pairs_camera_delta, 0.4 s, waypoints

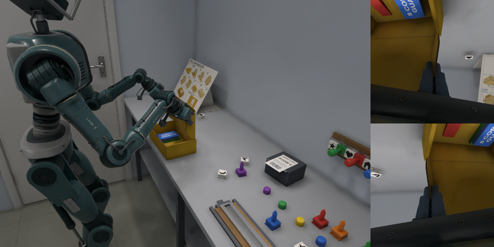R 19 -6 1179, 45 44 78, -75 -28 60, 2. L -88 -106 1384, 67 64 36, -5 -45 89, 2. Base. Camera 1456, 0 -90 -44

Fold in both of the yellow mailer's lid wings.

R: position x=-12 y=-3 z=+13 rotation rx=+1.6 ry=+21.1 rz=+9.1 grip=-2 | L: position x=+2 y=+13 z=-15 rotation rx=-0.2 ry=-20.5 rz=-10.6 grip=-2 | base forward=+0 left=+0 turn_left=+0.0
